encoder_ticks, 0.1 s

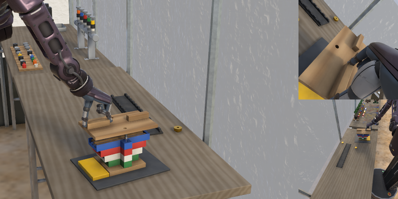R joints 15 130 -76 126 103 11 1, 249 -461 162, 1 0 -100, 99 -10 1, 47, tips 13 -3 105, 12 75 107, 6 38 53, -8 36 47, -18 35 43. Torso joints 708. Base. Camera -357 -1494 676, 57 75 -35, 80 -60 2
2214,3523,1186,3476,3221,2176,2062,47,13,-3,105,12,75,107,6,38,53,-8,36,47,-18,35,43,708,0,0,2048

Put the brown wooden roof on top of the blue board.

2179,3521,1195,3480,3269,2215,2017,32,15,31,104,14,52,107,6,38,53,-8,35,48,-18,35,43,708,0,0,2048
